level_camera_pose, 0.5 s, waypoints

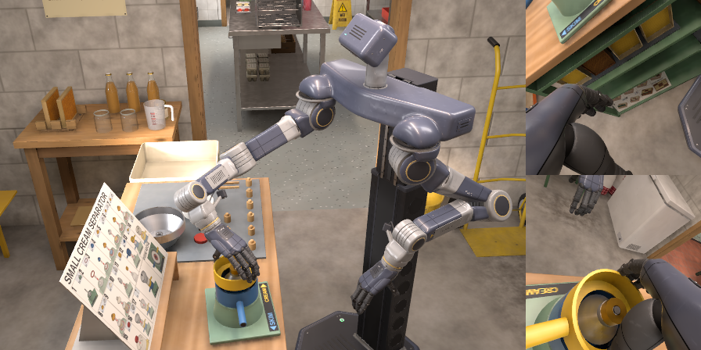R -94 926 1131, 4 100 -3, 86 -5 -51, 96, tips 16 -17 120, 21 112 120, 4 111 122, -13 108 121, -29 104 102. L 303 1043 1127, 23 97 7, 96 -23 14, 96, tips 15 12 123, 21 -106 124, 4 -106 125, -13 -107 121, -28 -104 102. Base. Camera 1093, -1 49 87, 100 2 0
R477732533504600497586495449096t500500500i500500500m500500500r500500500l500500500 L576761532523597507596477514096t500500500i500500500m500500500r500500500l500500500 B500500500

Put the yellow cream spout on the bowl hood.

R477733532504600496585494448096t498506501i499492503m501494501r501494502
